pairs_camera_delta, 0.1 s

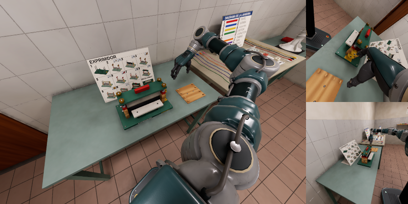R 178 -178 654, 0 62 78, -88 38 -30, 96, tips 15 -11 123, 23 102 125, 6 102 125, -10 40 66, -22 39 59. Base. Head -43 52. Camera 605, 0 -62 -79

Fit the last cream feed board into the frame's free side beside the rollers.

position x=-1 y=-5 z=+0 rotation rx=+0.4 ry=+0.7 rz=+0.9 thumb thumb_x=+0 thumb_y=+2 thumb_z=+1 index index_x=+0 index_y=+0 index_z=+0 middle middle_x=+0 middle_y=+0 middle_z=+0 ring ring_x=+0 ring_y=+0 ring_z=+0 little little_x=+0 little_y=+0 little_z=+0 | base forward=+0 left=+0 turn_left=+0.0
